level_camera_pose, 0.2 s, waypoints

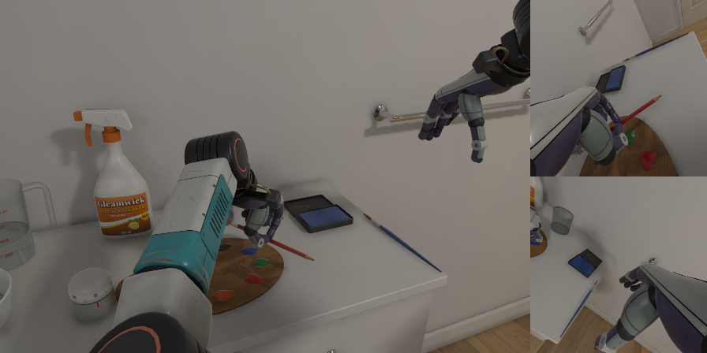R 310 212 622, 0 100 0, -36 0 93, 93, tips 15 -10 122, 21 103 119, 4 105 123, -13 105 119, -28 101 98. L -3 384 589, 0 100 0, -52 0 -86, 0, tips 18 -39 104, 20 -54 102, 7 -32 73, -8 -29 66, -17 -30 58. Camera 435, 0 40 92, 100 1 0
R577553405500600500464500593093t500500500i500500500m500500500r500500500l500500500 L499596397500600500448500414000t500500500i500500500m500500500r500500500l500500500

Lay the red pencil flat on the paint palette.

L494596397500600500463500407000t500497498i501503498r500500499
